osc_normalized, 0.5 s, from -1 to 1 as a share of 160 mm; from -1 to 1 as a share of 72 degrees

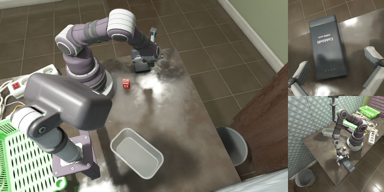R 239 68 793, 4 62 -79, 100 -6 1, 92. Camera 96 -445 1363, 13 51 -85, 97 -25 0

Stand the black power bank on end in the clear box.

[-0.010, 0.006, -0.120, 0.000, 0.000, 0.000, -1.00]
